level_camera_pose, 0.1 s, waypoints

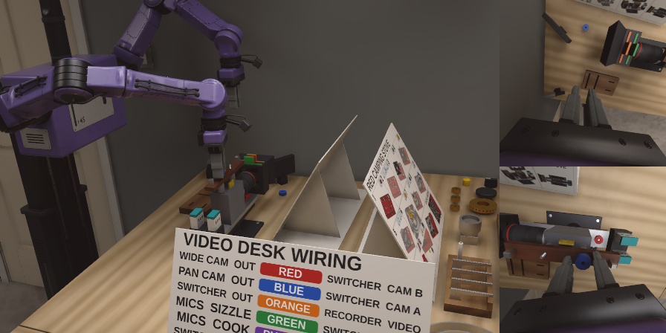R -124 526 1292, 0 100 -1, -9 -1 -100, 36. L -82 433 1631, 0 100 0, -37 0 -93, 15. Base. Camera 755, -3 37 93, 100 8 0
R469632573500600499491499400036 L479608658500600500463500407015 B500500500

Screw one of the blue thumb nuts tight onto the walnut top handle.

R469631573499600500555500416036 L479608658500600500462500407015
